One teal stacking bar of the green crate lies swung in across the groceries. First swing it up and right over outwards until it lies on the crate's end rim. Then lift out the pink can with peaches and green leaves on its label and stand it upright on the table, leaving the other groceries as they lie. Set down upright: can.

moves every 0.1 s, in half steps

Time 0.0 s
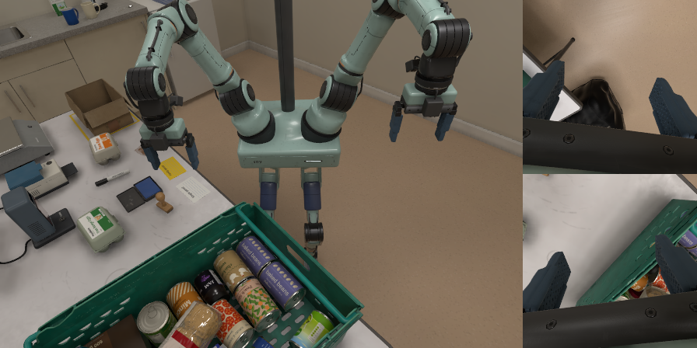C544 R435633403500600500600500492094e439568478 L583623403500600500600500492094e582566478

hold
R500492498 L500494500
R500476496e500478498 L500478498e500480498
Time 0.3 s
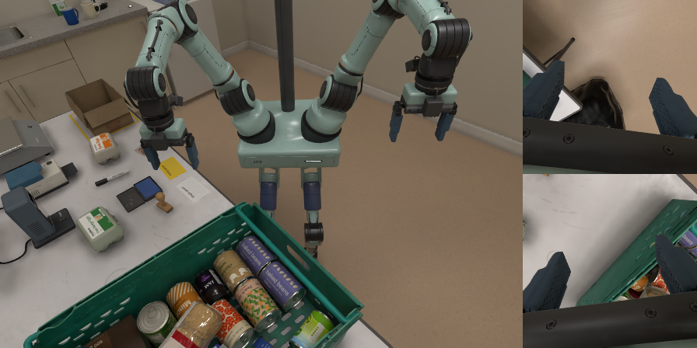C544 R435633403500600500600500492094e439568478 L583623403500600500600500492094e582566478

R500456494e500456498 L500456496e498458498
R500440494498500500500e498434498 L500438494498500500500e498438498
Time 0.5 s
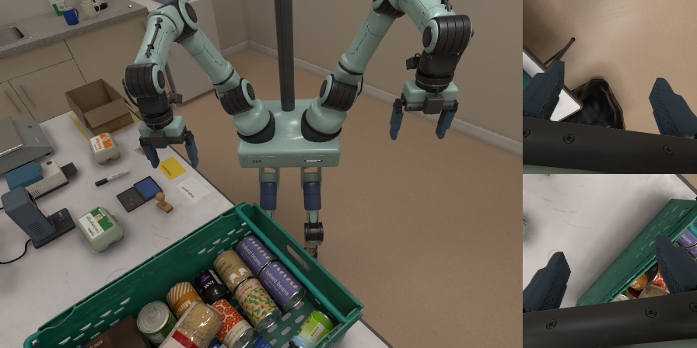C544 R435630403500600500600500492094e439566477 L583620403500600500600500492094e582564478

R498436494e498424498 L498436492e498428498
R500446498e498424500 L498446496e498428500
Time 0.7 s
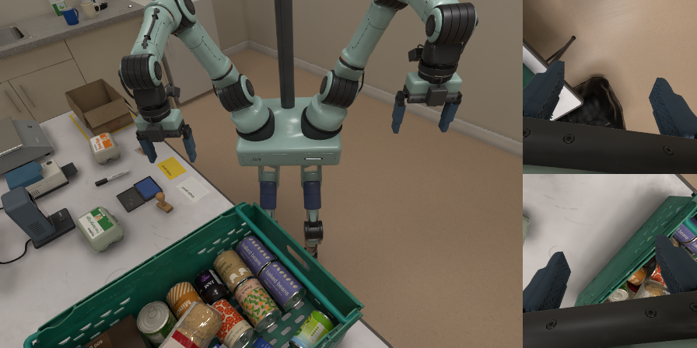C544 R435625402500600499600500492094e439560477 L583615402500600499600500492094e581559478

R500462504e498438500 L500462504e500442502
R502484508502500500500 L502482508502500500500
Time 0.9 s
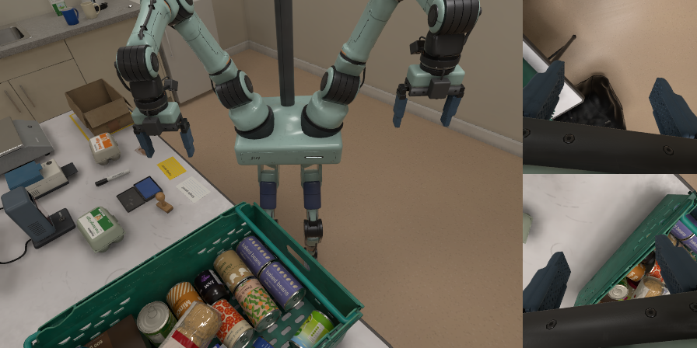C544 R435622402500600499600500492094e439555477 L583612402500600499600500492094e581553478

hold
hold
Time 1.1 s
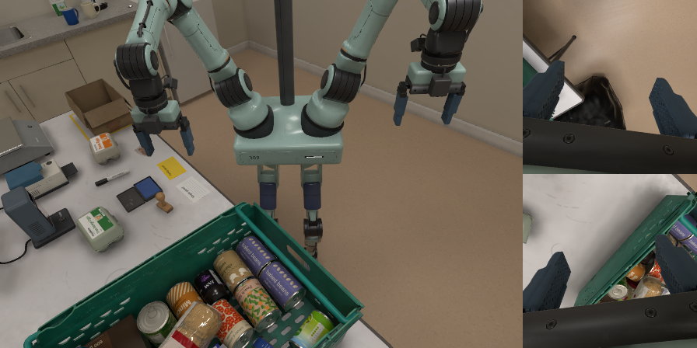C544 R435621402500600500600500492094e439552477 L583611402500600500600500492094e581551478

hold
hold
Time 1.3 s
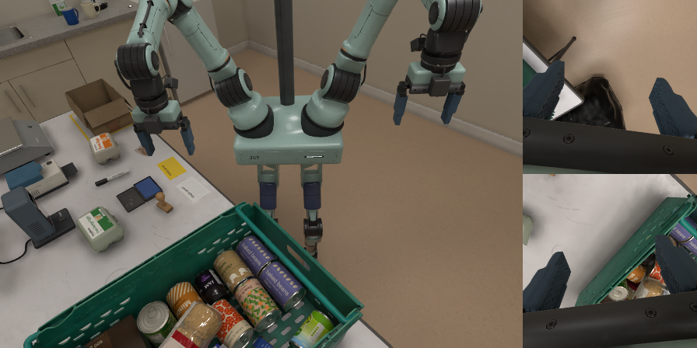C544 R435621403500600500600500492094e439553477 L583611403500600500600500492094e581551478

hold
hold
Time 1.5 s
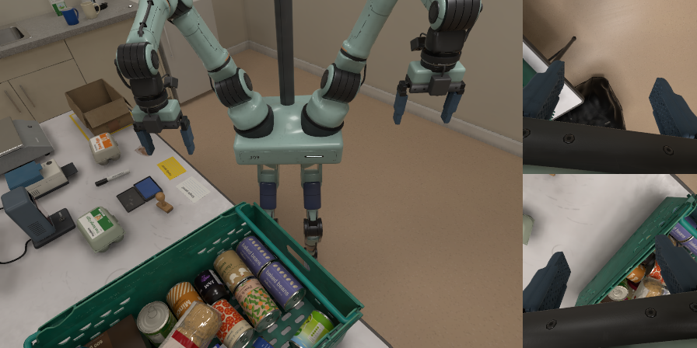C544 R435621403500600500600500492094e439553477 L583611403500600500600500492094e581551478

R502500494500510500500 L476510485500494502460
R506502492500520500500 L449518471498486506460
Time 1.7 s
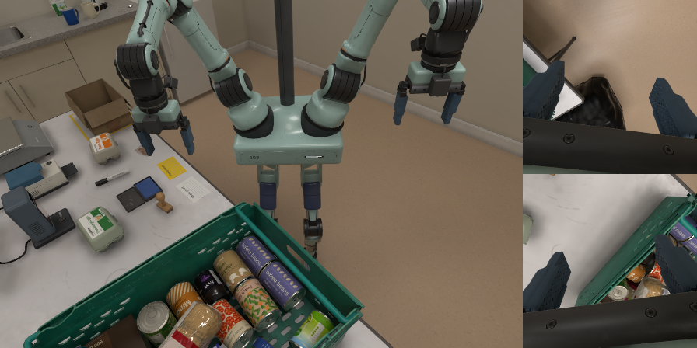C544 R435621403500600500600500492094e439553477 L583611403500600500600500493090e581551478

R510504484500534500500 L415532450498478508460
R515506476500542500500 L391540434496472510485
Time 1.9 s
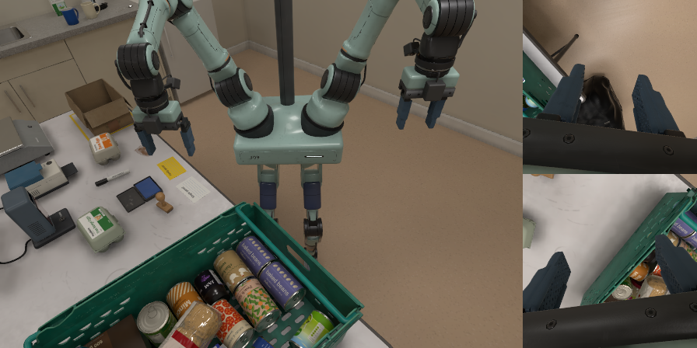C544 R436621402500600500599500484094e439553476 L578613400498600499600502497054e581552475

R517506474500548500500 L376546425496468512500
R519506472500552500500 L370550421496466514500
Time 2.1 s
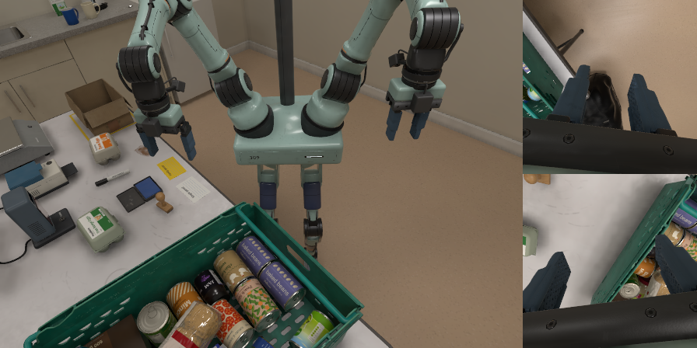C544 R437622400500600500596500473094e439553475 L569616394496600498600504505043e580552470

R519506474500552500500 L366550421496464514500
R521506474500554500500 L366550421496464514500
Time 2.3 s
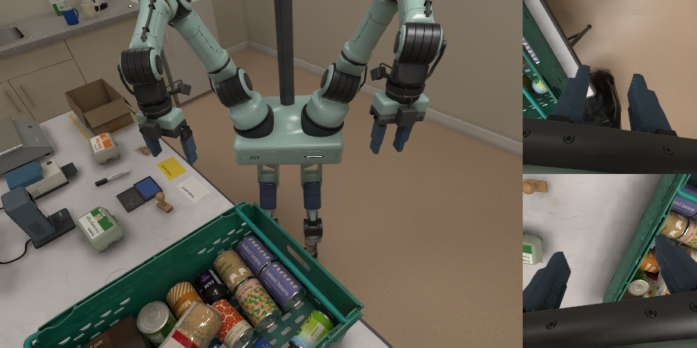C544 R438622398500600500592500460094e439554473 L559620389492600497599508514043e579553463

R519506474500554500500 L366550419496464514500
R519506474500554500500 L366550419496464514500
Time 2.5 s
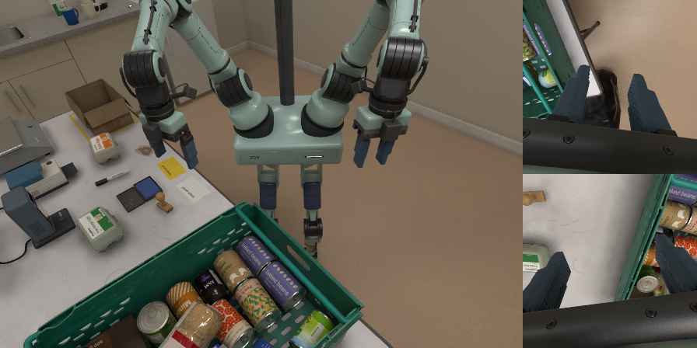C544 R440623396500600500585500447094e439554471 L549624383489599495597511523043e576554456

R519508474500552500500 L368550419496464514500
R519508474500552500500 L366550421496464514500
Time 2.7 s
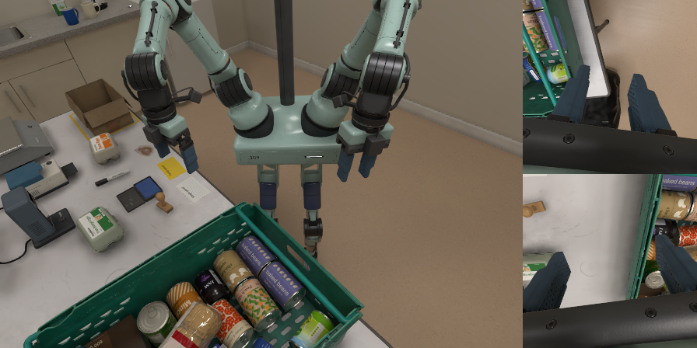C544 R441623395500600500577500436094e440554469 L539628376487599493593515532043e573557449

R519506472498552500500 L368550421494464514500
R519506472498554500500 L368554421494466514500
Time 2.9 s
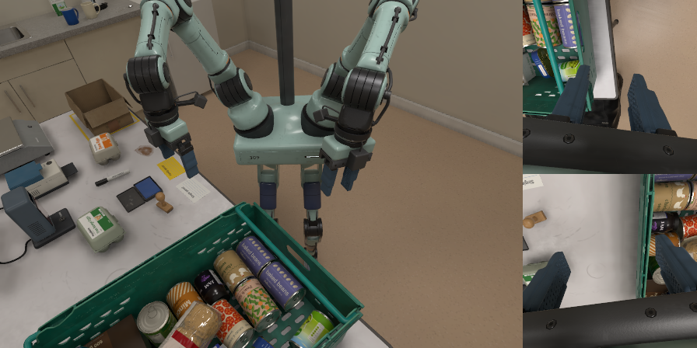C544 R442624393500600500567500426094e440555467 L529632371484598491590518541043e569559443

R519506474500554500500 L374562421494468514500
R519508474500554500500 L380576425496470512500
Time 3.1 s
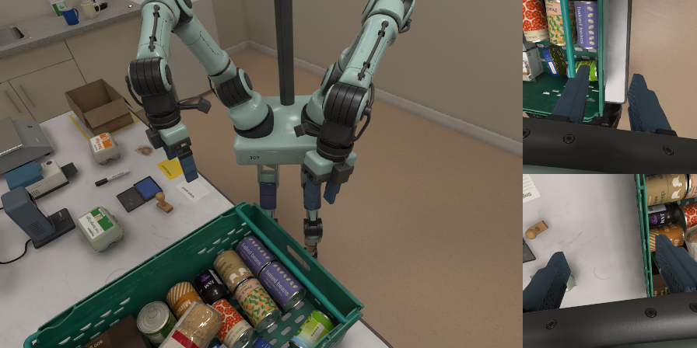C544 R444624391500600500556500417094e441555465 L519636365482598488585522548043e564562436

R519506474500554500500 L394594432496474510500
R519508474500554500500 L407610440496480508500
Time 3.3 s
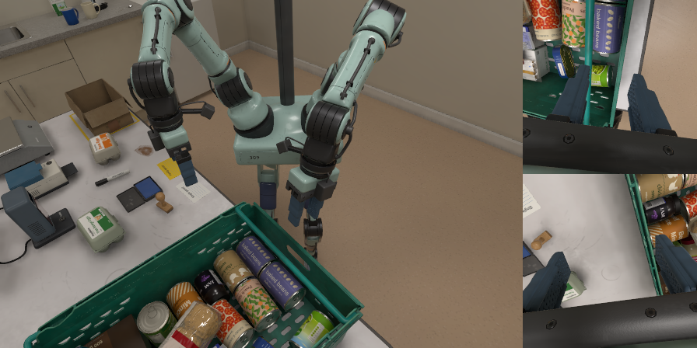C544 R445625389500600500544500410094e441556463 L510642359480597486580525554043e559567430

R519506474500554500500 L429624450498486506500
R519506474500552500500 L445628461498492504500
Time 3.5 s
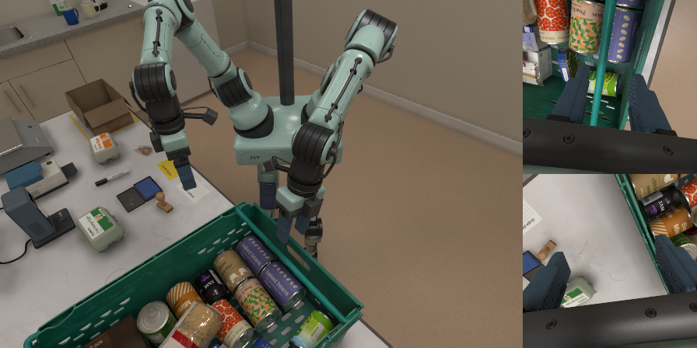C544 R447625387500600500531500405094e442556461 L504651355479596484577527557043e554571425

R517506476500546500500 L463616471
R514504480500538500500 L476596479
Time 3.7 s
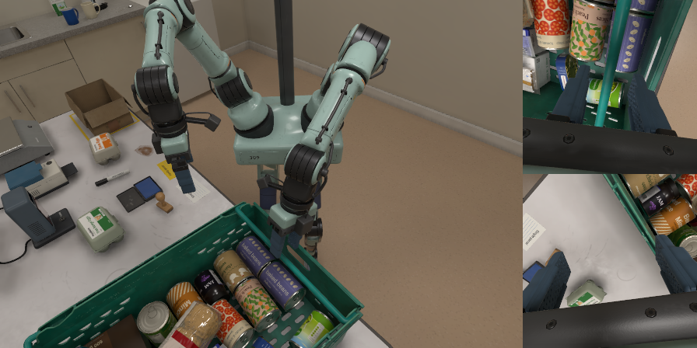C544 R448626385500600500518500402094e443557459 L500660353478596484576527559043e550576421

R510504488500526500500 L486562488
hold
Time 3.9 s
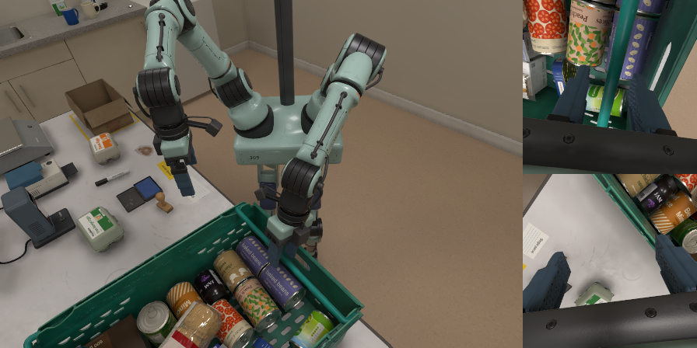C544 R449626384500600500509500400094e443557457 L499667351478596484576527559043e548580419

hold
hold
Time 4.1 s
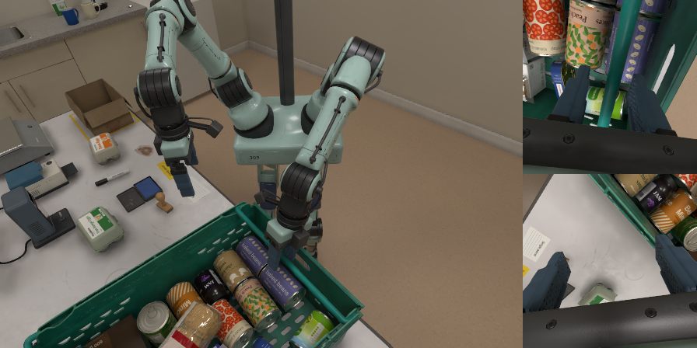C544 R449626383500600500507500400094e443557457 L499668351478596484576527559043e548580418

hold
hold
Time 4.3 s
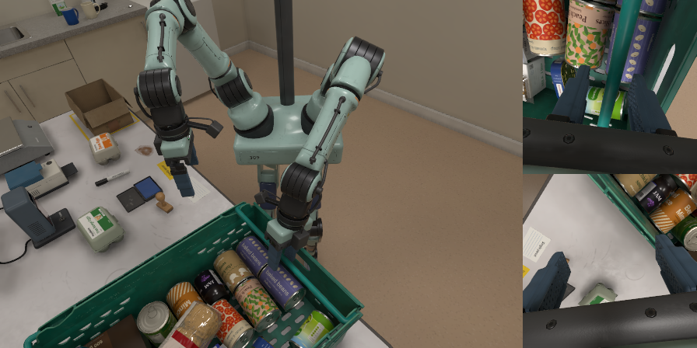C544 R449626383500600500507500400094e444557457 L499668351478596483576527559043e548580418

L500500500500500500466
hold
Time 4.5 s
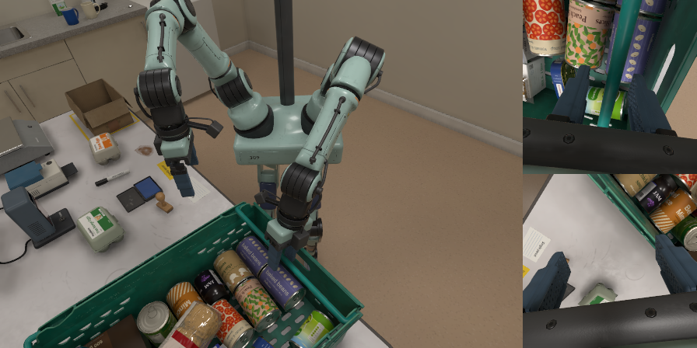C544 R449626383500600500507500400094e444557457 L499668351478596483576527559029e548580418

hold
hold
